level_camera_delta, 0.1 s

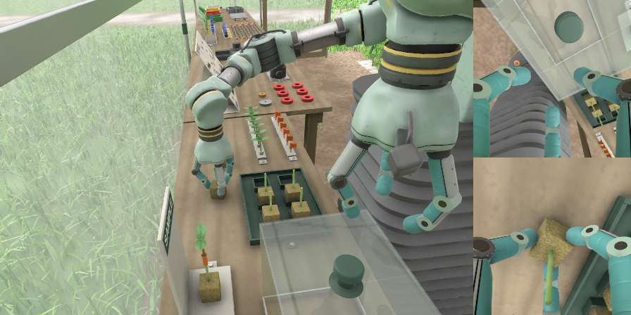R -85 501 656, 0 100 0, 98 0 -20, 37, tips 0 -26 145, 24 12 146, -24 12 146. L 153 250 274, 0 100 0, -100 0 -9, 54, tips 0 35 147, 30 -18 147, -31 -17 147. Base. Camera 539, -4 54 84, 100 7 0

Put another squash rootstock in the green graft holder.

R507481501500497500485t500503499i493497498m508497498 L500500500500500500501t500500500i500500500m500500500 B500500500
